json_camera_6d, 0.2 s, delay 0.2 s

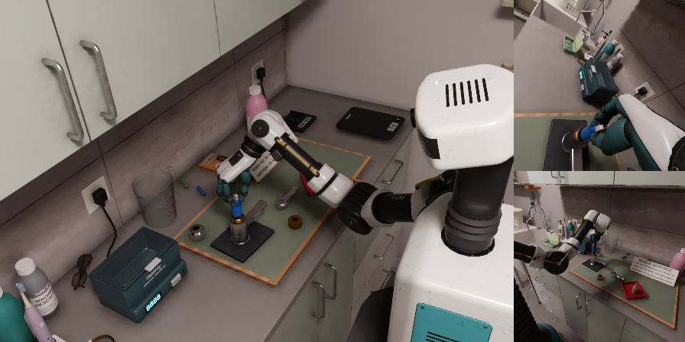R -58 76 1357, 2 82 57, -92 24 -31, 9, tips 15 31 124, 24 56 126, 6 55 124, -10 43 56, -22 42 51. Base. Camera 1022, -7 -81 -59
{"arm": {"position": [-0.058, 0.076, 1.357], "rotation": [0.393, 0.516, -0.761, -0.919, 0.239, -0.313], "gripper": 0.009, "thumb": [0.015, 0.031, 0.124], "index": [0.024, 0.056, 0.126], "middle": [0.006, 0.055, 0.124], "ring": [-0.010, 0.043, 0.056], "little": [-0.022, 0.042, 0.051]}, "base": [0.000, 0.000, 0.000]}

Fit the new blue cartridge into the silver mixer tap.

{"arm": {"position": [-0.057, 0.083, 1.361], "rotation": [0.366, 0.523, -0.770, -0.930, 0.223, -0.291], "gripper": 0.000, "thumb": [0.018, 0.049, 0.118], "index": [0.021, 0.044, 0.122], "middle": [0.006, 0.049, 0.121], "ring": [-0.010, 0.043, 0.056], "little": [-0.022, 0.042, 0.051]}, "base": [0.000, 0.000, 0.000]}
